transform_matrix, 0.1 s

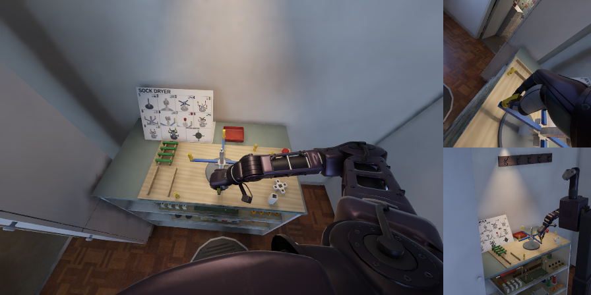R 335 -47 157, 5 1 -100, 31 95 3, 2, tips 13 29 104, 14 48 105, 5 38 53, -9 36 47, -18 35 43. Base. Camera 123 -17 709, 59 -12 -80, -20 -98 0
matrix: -0.948 0.315 0.050 0.335 0.315 0.949 0.012 -0.047 -0.044 0.027 -0.999 0.157; gripper: 0.002; thumb: 0.013 0.029 0.104; index: 0.014 0.048 0.105; middle: 0.005 0.038 0.053; ring: -0.009 0.036 0.047; little: -0.018 0.035 0.043
base: 0.000 0.000 0.000

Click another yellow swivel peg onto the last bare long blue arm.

matrix: -0.948 0.314 0.050 0.333 0.315 0.949 0.012 -0.047 -0.044 0.027 -0.999 0.151; gripper: 0.000; thumb: 0.014 0.041 0.100; index: 0.015 0.038 0.102
